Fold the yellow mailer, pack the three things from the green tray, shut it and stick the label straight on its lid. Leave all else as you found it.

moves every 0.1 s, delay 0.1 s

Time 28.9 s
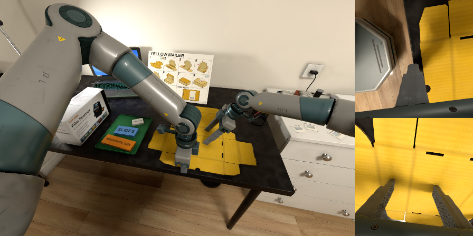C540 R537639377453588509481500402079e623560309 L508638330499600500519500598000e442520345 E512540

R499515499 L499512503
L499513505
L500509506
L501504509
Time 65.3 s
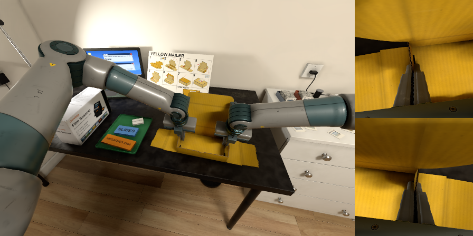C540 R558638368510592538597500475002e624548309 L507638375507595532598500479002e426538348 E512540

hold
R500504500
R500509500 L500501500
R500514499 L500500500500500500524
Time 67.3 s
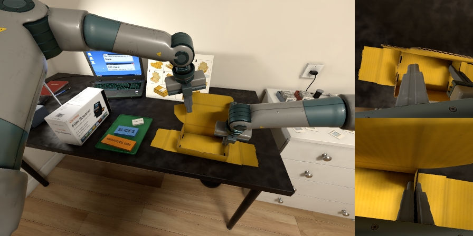C540 R558639368510592539597500475002e624549309 L515593375517596524597480514000e422516341 E512540

L524482551495489493500
L519499558498495496500
L516510558
L512514550501500499500
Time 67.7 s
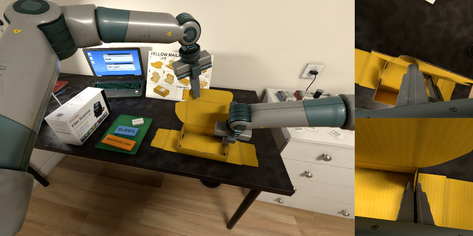C540 R558639368510592539597500475002e624549309 L523587392522595521592473528000e431519344 E512540

L501512521506503502500e509505503
L489508488511507505500e488489495
L477504458516511508500e470475487
L470503441519514509500e463472483
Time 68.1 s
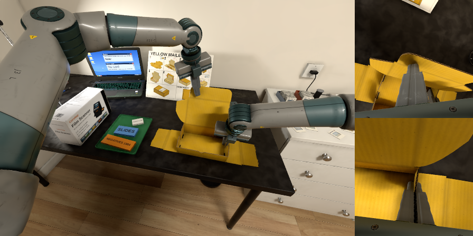C540 R558639368510592539597500475002e624548308 L523590395520594526594474523000e433521345 E512540

L467511436520516511500e466475483
L466521436521517512500e474482487
L468537444521518512500e485495494
L470550452521517512532
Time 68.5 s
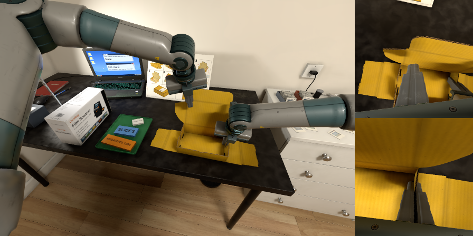C540 R558639368510592539597500475002e624549309 L514593377515589543598482502000e422513340 E512540

L473559461520517511500
L477561468519516510500
L485557480514512508500
L492551494509508505500
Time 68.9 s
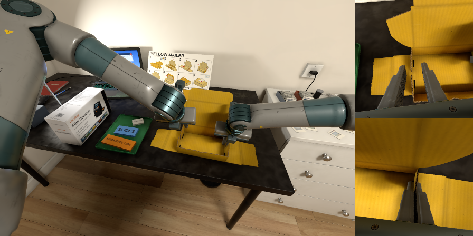C540 R558639368510592539597500475002e624549309 L505611365514579559598496482032e422517342 E512540

L499546508e511536513
L503543517e508533511
L504540520e508530509
L505536520e505527508
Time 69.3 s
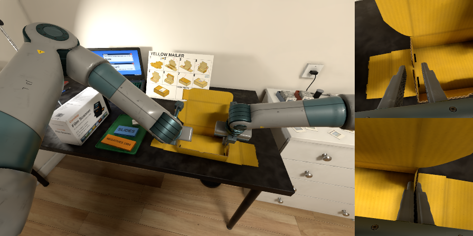C540 R558639368510592539597500475002e624549309 L505625366515576563597500477032e425529346 E512540

L503526514e504520505
L502515508
hold
hold
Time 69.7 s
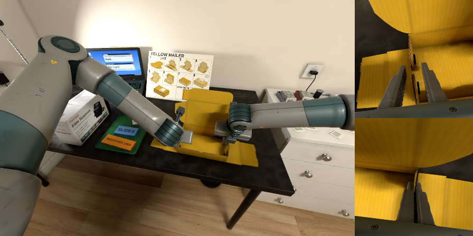C540 R558639368510592539597500475002e624549309 L505633371515576563597500477032e427536348 E512540

hold
hold
hold
hold
L501500500
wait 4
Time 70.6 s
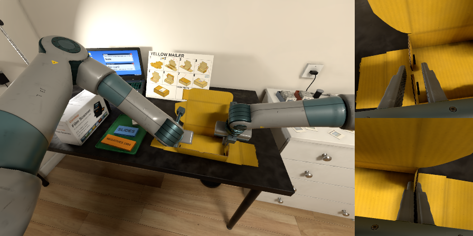C540 R558639368510592539597500475002e624549309 L506633371515576563597500477032e427536348 E512540

L500500501500500500492
hold
L500500500500500500492
L500500500
L500500500500500500493
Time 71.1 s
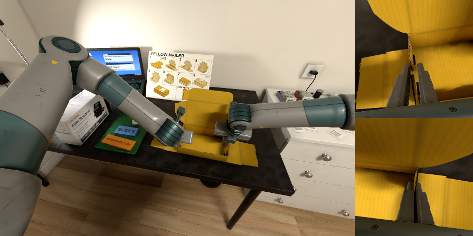C540 R558639368510592539597500475002e624549309 L506633371515576563597500477016e427536348 E512540

hold
L500500500500500500497
hold
L500500500500500500497
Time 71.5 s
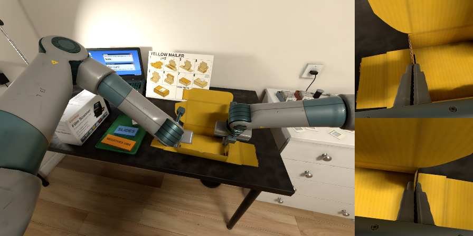C540 R558639368510592539597500475002e624549309 L506633371515576563597500477002e427536348 E512540

hold
L500501503
L500503507
L501507512
L502512515
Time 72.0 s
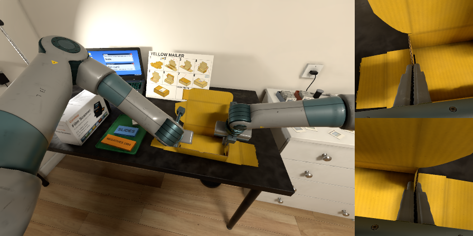C540 R559639368510592539597500475002e624549309 L506633371515576563597500477002e427536348 E512540

L503517516
R500516499499498500500 L503523515
L502528513
L501530509500498500500
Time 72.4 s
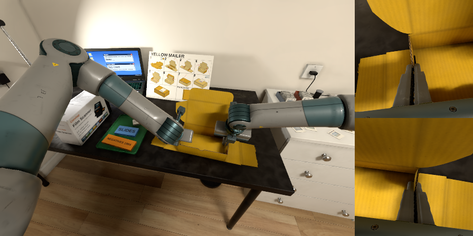C540 R559639369510592539597500474002e624549310 L507636375516576563597500476003e427539349 E512540

R500513499 L500528505
R500508499 L500524502
R500505499499498500524 L499519501
hold
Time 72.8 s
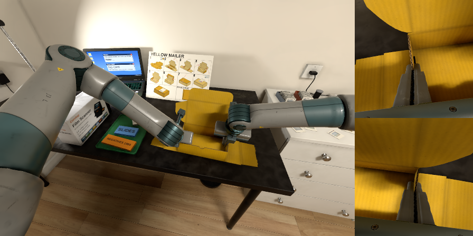C540 R558639369510592539597501475018e624549310 L507638376515576563597500477003e427541350 E512540

L499519501
hold
R503493499
R503471499
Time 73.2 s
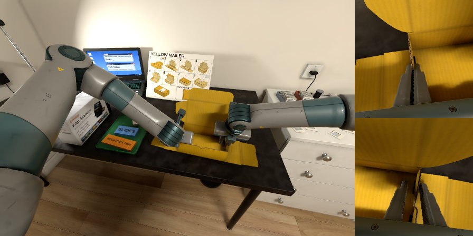C540 R558639368509592539597501476026e624549309 L507638376516576563597500477002e427541350 E512540

R504446499
R504423499499500500500e506451487
R518432490493500501500e516456479 L499519501
R540459477483499504500e530473469
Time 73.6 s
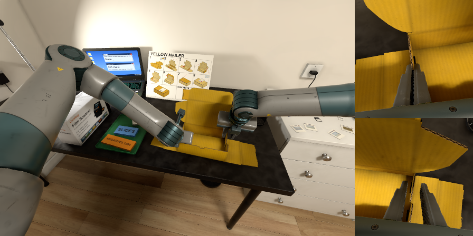C540 R560621367509592538597500476026e627537305 L507638376515576563597500477002e427541349 E512540

R561491465474499506492
R574513458469498508500
R573529459472499508492
R566545467480499506492
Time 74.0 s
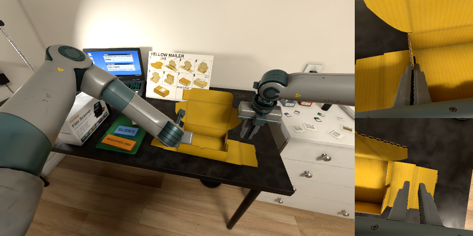C540 R580620357503599511597500477014e640538294 L507639376515576564597500477002e427541349 E512540

R551554477488499503494e525530477
R535554486494500501496
R520543493498500500497
hold
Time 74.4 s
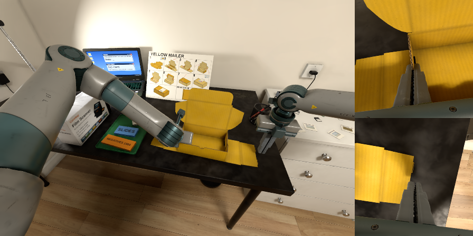C540 R593636351500600500598501478000e646546288 L506638376515576564597500477002e427541349 E512540

R504513499
hold
hold
hold
